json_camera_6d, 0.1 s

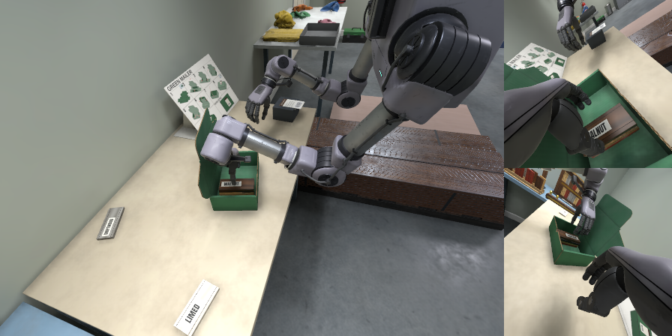R 36 -215 1071, -4 81 59, -67 42 -62, 31, tips 14 24 124, 23 70 125, 5 70 125, -13 71 121, -33 70 110. L -62 17 880, 8 72 69, -4 69 -72, 69, tips 15 -4 124, 24 -88 126, 5 -89 125, -14 -88 122, -37 -88 109. Base. Camera 714, -7 -72 -68
{"right": {"position": [0.036, -0.215, 1.071], "rotation": [0.742, 0.418, -0.524, -0.669, 0.416, -0.616], "gripper": 0.031, "thumb": [0.014, 0.024, 0.124], "index": [0.023, 0.070, 0.125], "middle": [0.005, 0.070, 0.125], "ring": [-0.013, 0.071, 0.121], "little": [-0.033, 0.070, 0.110]}, "left": {"position": [-0.062, 0.017, 0.880], "rotation": [0.996, -0.026, -0.086, -0.044, 0.694, -0.719], "gripper": 0.069, "thumb": [0.015, -0.004, 0.124], "index": [0.024, -0.088, 0.126], "middle": [0.005, -0.089, 0.125], "ring": [-0.014, -0.088, 0.122], "little": [-0.037, -0.088, 0.109]}, "base": [0.000, 0.000, 0.000]}

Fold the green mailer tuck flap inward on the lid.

{"right": {"position": [0.035, -0.215, 1.071], "rotation": [0.742, 0.418, -0.524, -0.669, 0.416, -0.616], "gripper": 0.031, "thumb": [0.014, 0.024, 0.124], "index": [0.022, 0.070, 0.125], "middle": [0.005, 0.070, 0.125], "ring": [-0.013, 0.070, 0.121], "little": [-0.033, 0.070, 0.110]}, "left": {"position": [-0.062, 0.017, 0.879], "rotation": [0.996, -0.027, -0.086, -0.043, 0.698, -0.715], "gripper": 0.069, "thumb": [0.015, -0.005, 0.124], "index": [0.024, -0.088, 0.126], "middle": [0.005, -0.089, 0.125], "ring": [-0.015, -0.089, 0.122], "little": [-0.037, -0.088, 0.110]}, "base": [0.000, 0.000, 0.000]}
